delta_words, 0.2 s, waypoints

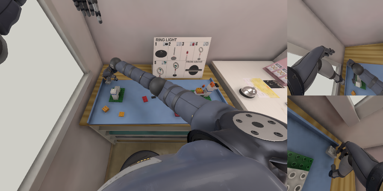R -257 543 564, 7 97 25, -97 1 26, 27, tips 16 17 107, 16 76 108, 6 44 74, -10 40 66, -22 39 59. L -198 118 493, 0 100 0, 56 0 -83, 96, tips 15 12 123, 21 -106 124, 4 -106 125, -13 -107 122, -28 -104 102. Head -24 53. Camera 1429, 0 80 60, 100 0 0

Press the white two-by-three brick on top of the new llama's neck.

R down 8 tipaway 0 close 1t499500500i500500499m500500500l500500500 L right 1
